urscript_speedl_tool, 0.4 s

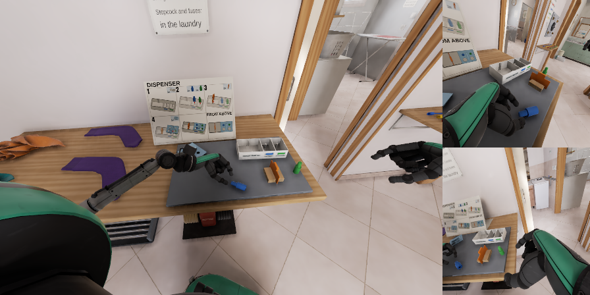R 415 302 247, -75 64 15, 18 -1 98, 39, tips 15 9 124, 15 84 125, 6 43 74, -10 40 66, -21 39 59. L 10 434 322, 65 68 -35, -48 0 -88, 14, tips 15 -26 124, 15 -67 125, 7 -44 74, -10 -40 66, -21 -39 60. Base. Head 21 38. Camera 488, -2 67 74, 100 3 0

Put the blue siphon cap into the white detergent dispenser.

speedl(in_tool([0.000, 0.000, 0.000, 0.00, 0.00, 0.00]), a=5) # right
rq_move(151) # right
set_thumb([0.000, 0.000, 0.000]) # right
set_index([0.000, 0.000, 0.000]) # right
set_middle([0.000, 0.000, 0.000]) # right
set_ring([0.000, 0.000, 0.000]) # right
set_little([0.000, 0.000, 0.000]) # right
speedl(in_tool([0.005, -0.012, 0.034, 0.06, 0.00, -0.06]), a=5) # left
rq_move(217) # left
set_thumb([0.000, 0.000, 0.000]) # left
set_index([0.000, 0.000, 0.000]) # left
set_middle([0.000, 0.000, 0.000]) # left
set_ring([0.000, 0.000, 0.000]) # left
set_little([0.000, 0.000, 0.000]) # left
set_base([0.000, 0.000, 0.000])
set_head([0.00, 0.00])
